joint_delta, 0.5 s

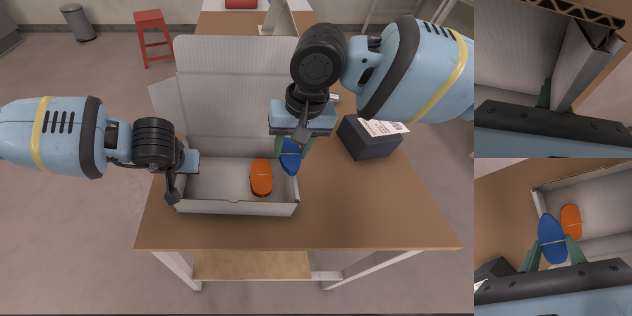R joints 121 30 -88 101 91 -93 73, 506 -116 129, 0 -1 -100, 4 100 -1, 44. L joints 122 35 -111 111 -119 67 -97, 530 138 20, 36 -2 -93, 4 100 -1, 9. Torso joints 351. Base. Head 0 52. Camera 207 0 485, 62 0 -78, 0 -100 0

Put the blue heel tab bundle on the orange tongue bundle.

R496416499439495508526491 L491499494500476493512499 B500500500 E500500
